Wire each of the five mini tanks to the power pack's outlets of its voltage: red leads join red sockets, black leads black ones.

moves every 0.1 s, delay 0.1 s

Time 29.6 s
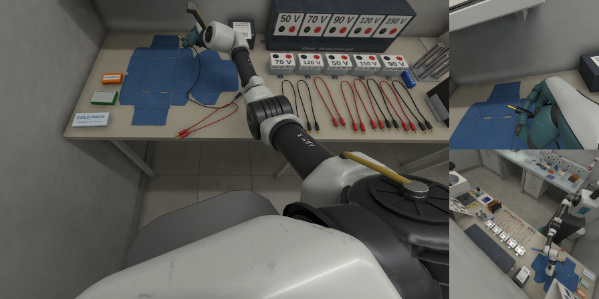C564 R466619423424563516522501598000t519536606i519555608m506546562r490544555l478542550e530595318 E480560

Rt501513493i503485490m500500499l501500500
Rm500499501r500500501l501499501
R499498498
hold
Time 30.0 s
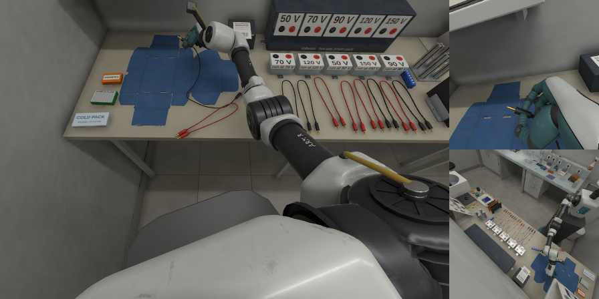C564 R465619423424563516522501598000t518535606i519555608m506546561r490544555l478542550e530595318 E480560

hold
hold
Rt502514492i503485489m500500501l500500501
hold
R500489496504500501500
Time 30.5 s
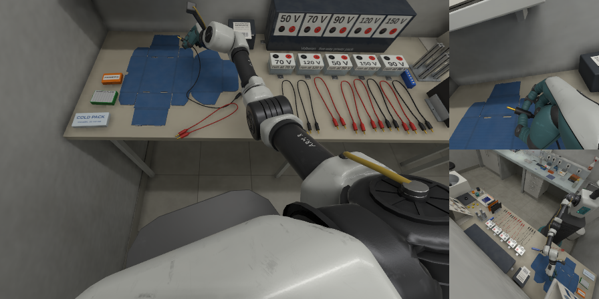C564 R465619423424563516522501598000t518535606i519555608m506545562r490544555l478542550e530595318 E480560

R500476492509499502500
R500460487514498503500
R500448483516497503500
R501441480515496504500
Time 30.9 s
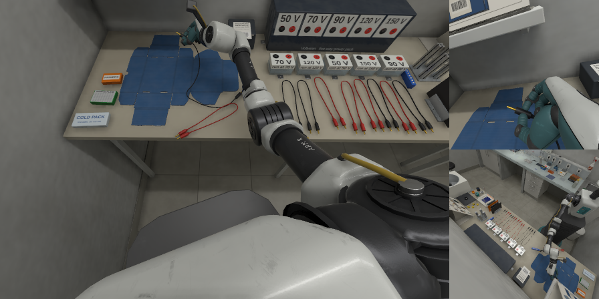C564 R465610420422559523521489597000t518535606i519555608m506545562r490544555l477542551e532601313 E480560

R502440478513495505500t502518490i504482487
R503440478510493505500t503521487i505480483
R504440478508492505500t503524485i506477481
R505438478507492505500t504526482i507475478
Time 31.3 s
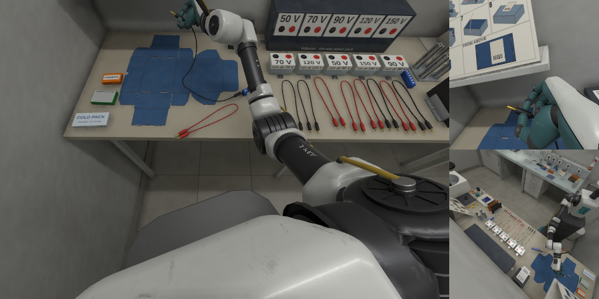C564 R466588413418550526515475596000t518535606i519555608m506545562r490544555l477542551e536603312 E480560

R506439478505491505500t504529479i507473475
R508440478504490504500i507473474
R510440478503489503500
R513440478503490502500i508472473
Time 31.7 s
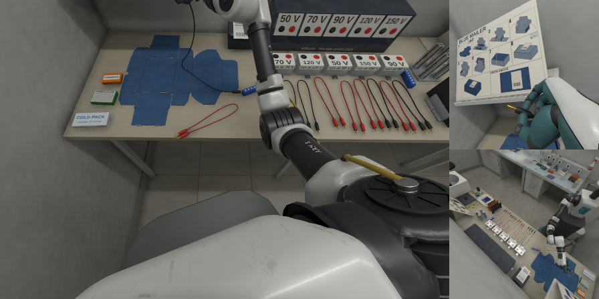C564 R468568406413545521507470595000t519536606i519555608m506546562r490544555l477542551e539600315 E480560

R515441478503490501500
R517442477504491500500
R519444477506492499500
R519450478508495499500
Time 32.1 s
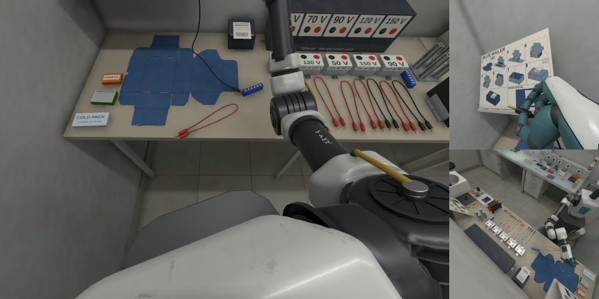C564 R474547398410542511496466594000t519536606i519556608m506546562r490544555l477542551e545592321 E480560

R517461481509498498500
R511475486
R504487492503500499500
hold
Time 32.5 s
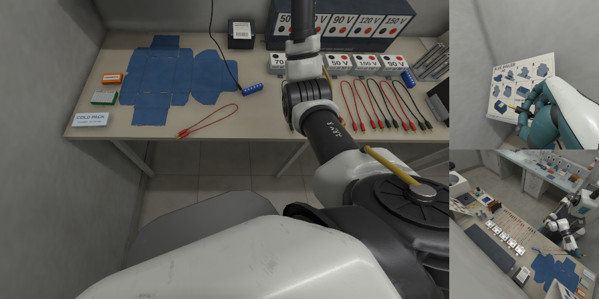C564 R480532391411543512491457590000t519536606i519556608m506546562r490544555l477542551e550586324 E480560

hold
R499499499
hold
hold
